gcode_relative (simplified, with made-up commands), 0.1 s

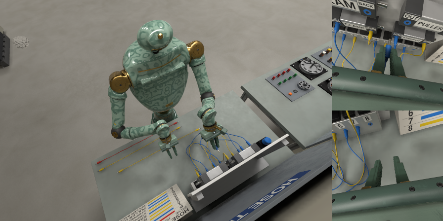R 454 -141 168, 61 0 -79, 1 -100 0, 26. L 551 74 290, 62 0 -79, 0 -100 0, 12. Base. Camera 673 -235 1132, -47 18 -86, 46 88 -6

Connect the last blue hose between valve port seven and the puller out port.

T2 G91 G1 X8.2 Y-8.8 Z-1.7 A0.1 B1.1 C0.0 S0.0
